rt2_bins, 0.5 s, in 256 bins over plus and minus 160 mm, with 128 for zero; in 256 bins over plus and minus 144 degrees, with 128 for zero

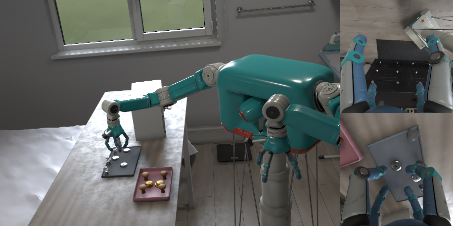R 405 -620 123, -1 0 -100, -38 -93 0, 49, tips 0 -31 123, 31 0 123, 0 31 123, -31 0 124. L 385 257 326, -2 2 -100, 0 -100 -2, 126, tips 0 73 123, 73 0 123, 0 -73 123, -73 0 123. Base. Camera 1359 891 1065, -60 -69 -41, -72 69 -11

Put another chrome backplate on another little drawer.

0 126 127 128 128 128 128 156 128 127 128 129 128 128 128 129 128 127 128 128 126 128 128 128 128 128 0 128 128 128 128 128 128 128 128 128 128 128 128 129 128 128
